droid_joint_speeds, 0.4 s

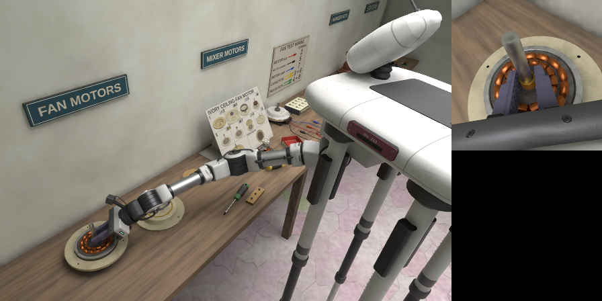R joints -48 70 -78 58 -146 39 40, 409 820 75, 13 84 -53, 99 -15 0, 21. Torso joints 647. Base. Camera -371 747 919, 73 -38 -57, -43 -90 5

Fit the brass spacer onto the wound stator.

[-0.01, -0.02, 0.00, -0.02, -0.01, -0.02, 0.00, 1.00, -0.001, 0.000, 0.000, 0.000]
